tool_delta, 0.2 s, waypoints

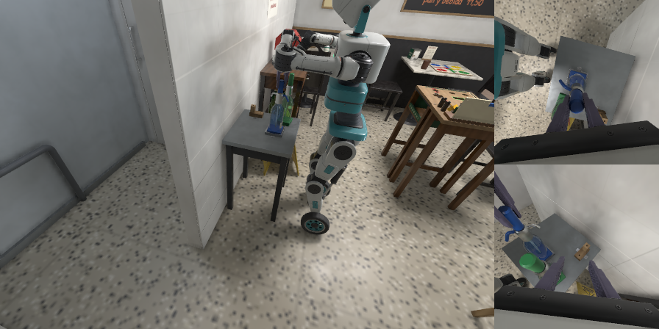R 264 471 1542, -56 81 -18, -30 0 95, 60. L 221 478 1311, 0 100 0, -100 0 -10, 30. Base. Camera 1496, 3 64 77, 100 -4 0

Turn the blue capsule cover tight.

R500500500 L500500500500500500512 B500500500
